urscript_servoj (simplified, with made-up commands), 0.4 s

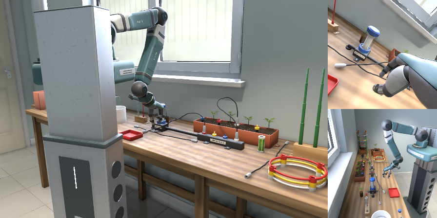R joints 18 69 140 -72 11, 375 -81 102, 13 8 -99, 89 -45 8, 14, tips 15 26 124, 15 68 125, 6 43 74. Torso joints 793. Base. Camera -791 -603 459, 90 37 -22, 37 -93 -2
servoj([0.3182, 1.2001, 2.4513, -1.2491, 0.1926])
rq_move(218)
set_thumb([0.015, 0.026, 0.124])
set_index([0.015, 0.068, 0.125])
set_middle([0.006, 0.043, 0.074])
set_torso([0.793])
set_base([0.000, 0.000, 0.0000])

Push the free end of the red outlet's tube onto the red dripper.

servoj([0.1416, 1.1693, 2.4121, -1.1363, 0.0490])
set_middle([0.006, 0.044, 0.075])
set_base([0.000, 0.000, -0.0004])
